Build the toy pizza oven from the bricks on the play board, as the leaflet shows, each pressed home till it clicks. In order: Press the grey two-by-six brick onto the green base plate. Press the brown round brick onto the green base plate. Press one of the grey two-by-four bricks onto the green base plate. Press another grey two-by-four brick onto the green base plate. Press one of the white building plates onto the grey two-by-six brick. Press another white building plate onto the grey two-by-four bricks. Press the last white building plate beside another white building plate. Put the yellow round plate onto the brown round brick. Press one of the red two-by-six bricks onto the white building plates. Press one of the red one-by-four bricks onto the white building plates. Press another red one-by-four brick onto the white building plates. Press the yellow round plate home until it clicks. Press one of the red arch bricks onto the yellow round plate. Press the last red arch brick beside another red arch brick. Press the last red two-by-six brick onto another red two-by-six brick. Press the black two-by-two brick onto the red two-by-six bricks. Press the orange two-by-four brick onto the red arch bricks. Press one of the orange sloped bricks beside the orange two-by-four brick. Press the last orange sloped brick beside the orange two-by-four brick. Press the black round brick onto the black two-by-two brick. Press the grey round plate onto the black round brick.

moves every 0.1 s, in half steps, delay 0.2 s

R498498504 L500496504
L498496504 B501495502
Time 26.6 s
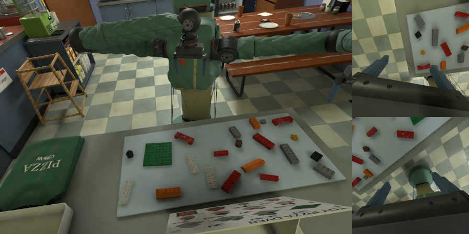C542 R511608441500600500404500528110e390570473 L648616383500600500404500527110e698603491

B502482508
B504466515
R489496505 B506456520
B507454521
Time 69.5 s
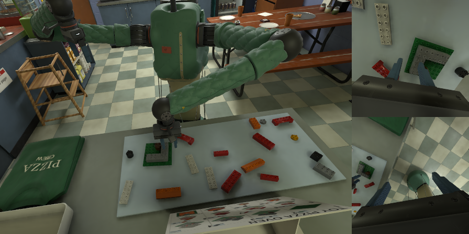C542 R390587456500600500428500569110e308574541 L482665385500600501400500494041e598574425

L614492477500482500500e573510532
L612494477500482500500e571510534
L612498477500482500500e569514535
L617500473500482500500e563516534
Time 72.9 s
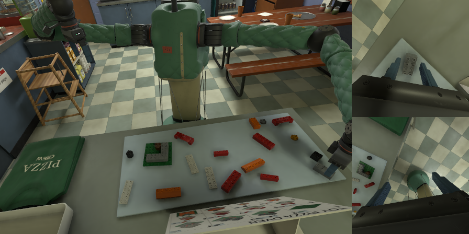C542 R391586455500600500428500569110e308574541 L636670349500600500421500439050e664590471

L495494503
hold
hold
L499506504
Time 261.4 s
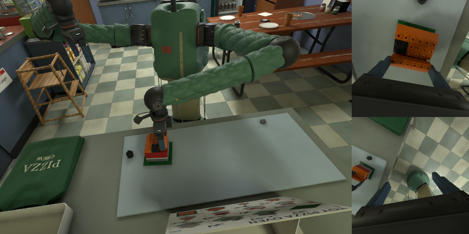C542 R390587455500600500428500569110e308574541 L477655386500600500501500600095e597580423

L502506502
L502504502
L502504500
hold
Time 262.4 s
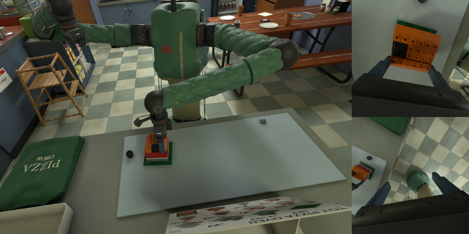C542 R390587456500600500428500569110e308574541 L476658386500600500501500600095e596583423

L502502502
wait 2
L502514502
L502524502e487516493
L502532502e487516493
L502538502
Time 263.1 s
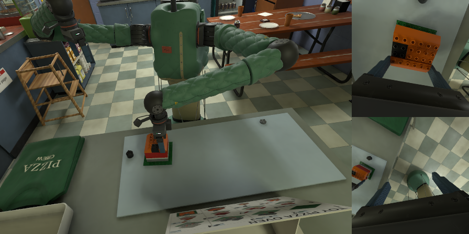C542 R390586456500600500428500569110e308574541 L476658386500600500501500600095e596583423

L502536502
L502532500
L502516502
L504502503
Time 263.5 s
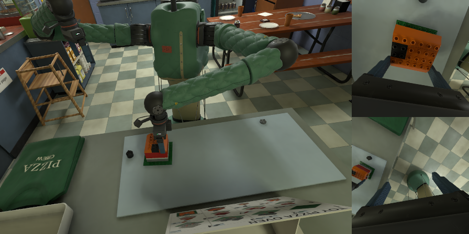C542 R390586456500600500428500569110e308574541 L476659386500600500501500600095e595583422

L502498502
hold
hold
L504498503
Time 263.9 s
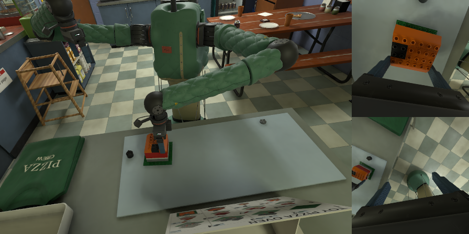C542 R390587455500600500428500569110e308574541 L476659386500600500501500600095e596583423

L504498503500500500510
hold
hold
hold
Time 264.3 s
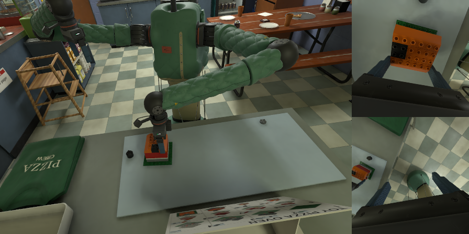C542 R390586455500600500428500569110e308574541 L476659386500600500501500600095e596583423

hold
hold
L502478502500502500500
L498458502500504500500
L485438501500510500500e480476498
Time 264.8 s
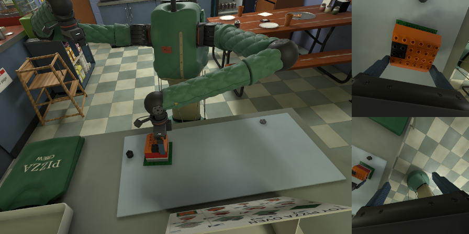C542 R390586455500600500428500569110e308574541 L476659386500600500501500600105e596583423

L467434502500516500500e461476493
L437446500500520500500e434482485
L414472500500520500460e407500476
L402496500500522500460e401510477
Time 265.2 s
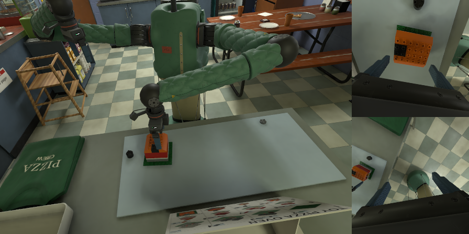C542 R390586455500600500428500569110e308574541 L474651386500600500506500600105e593577423

L400510501500522502460e394516478
L406528502500522502467
L414538502500520502500
L427558500500514500500
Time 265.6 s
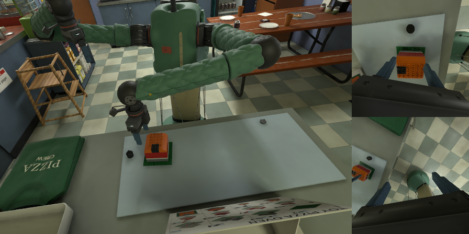C542 R390587455500600500428500569110e308574541 L453647386500600500523500597065e575577419

L441570501e423548489
L465570501e449546492
L483562503e467544494
L498542500e480534496
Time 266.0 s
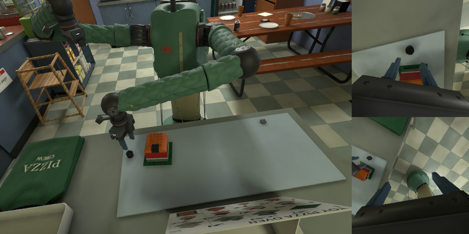C542 R390587455500600500427500569110e308574541 L437658385500600501533499594050e559584416

L502528502e484522499
L502512502e486514499
Le490516498
L502498500
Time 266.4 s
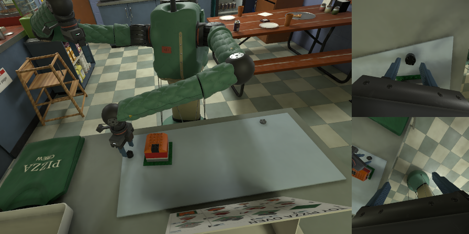C542 R390587455500600500428500569110e308574541 L434669385500600500533500594050e556589415

hold
hold
hold
hold
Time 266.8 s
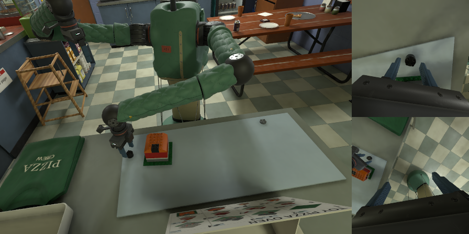C542 R390587456500600500428500569110e308573541 L434670385500600500533500594050e556590415

hold
L504506503
L504516503
L504524503
L504522503498500502500
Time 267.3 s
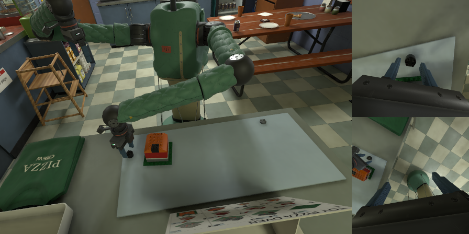C542 R390586456500600500428500569110e308573541 L434671385500600500533500594050e556590415

L504516503
L502506502
L502502502
hold
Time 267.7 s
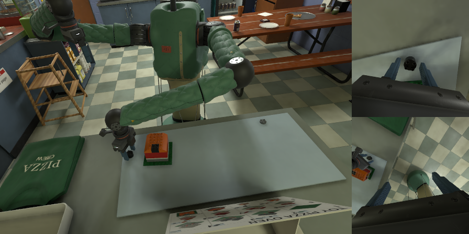C542 R390587455500600500428500569110e308573541 L435676386500600499533501594050e556593415

L502498500500500500460
L502496500500500500460
L502496502500500500460
L502496502500500500460
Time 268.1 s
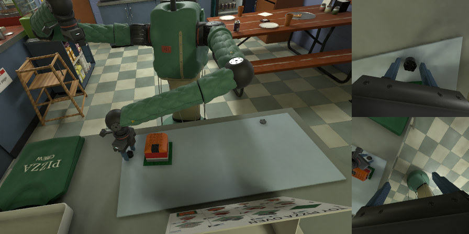C542 R390587456500600500428500569110e308573541 L435676385500600499533501594050e556594415

L502496502500500500490
L502496500500500500490
L502496500500500500490
hold
hold
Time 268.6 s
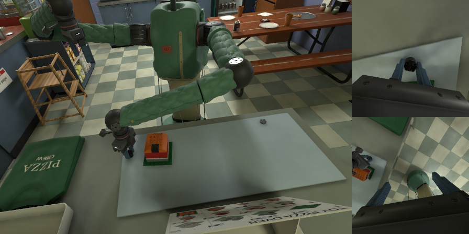C542 R390587455500600500428500569110e308573541 L435676386500600500533500594030e556594415

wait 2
L504480503e489492502
L504458501500496500500
L508432500500488500500
L516418499500482500500
L531414496500478500500e520466504
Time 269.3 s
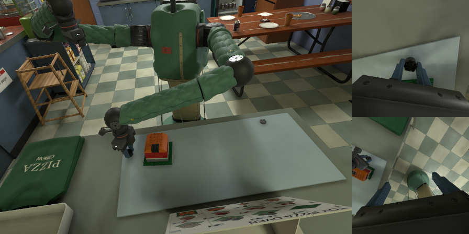C542 R390587455500600500428500569110e309575541 L435673385500600499532501595030e556591415

L546416493502474500500e531460506
L564426486502472500500
L578444484502474500500
L592464479500480500500
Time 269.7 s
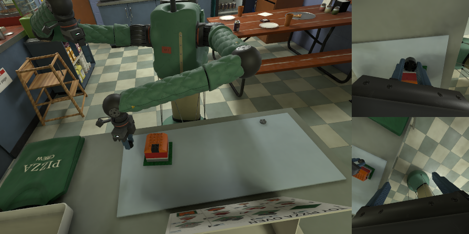C542 R390586455500600500428500569110e308573541 L440656384500600500517500599030e562582417

L594482479500488500500e571498512
L581500483500494500500e553506508
L565508488e542512506
L542512494e522514502
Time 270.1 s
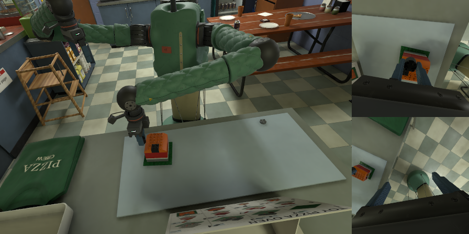C542 R390587455500600500428500569110e308574541 L457648380499600500502500600030e578578419

L525510497
L513506498
L508504501
hold
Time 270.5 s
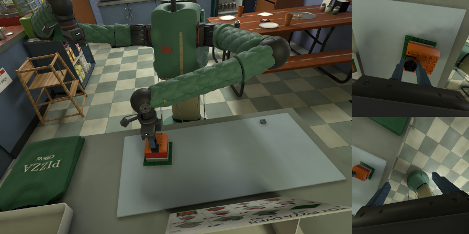C542 R390587456500600500428500569110e308574542 L467650378499600500501500600030e586579421

hold
L502496500
hold
hold
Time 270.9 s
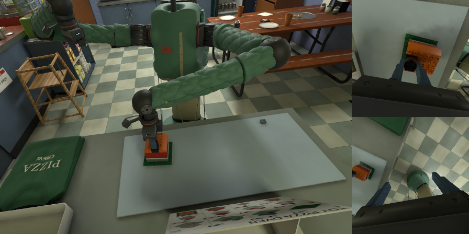C542 R390587455500600500428500569110e308574541 L468651378500600500501500600030e587579421

hold
L502502502
L502506502500498498500
L502508502
L502504502500500500500
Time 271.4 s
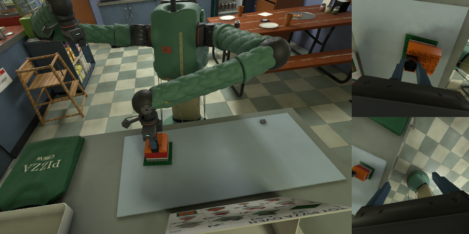C542 R390587455500600500428500569110e308574541 L468651378500600500501500600030e587579421

L502504502
L502502500
hold
hold
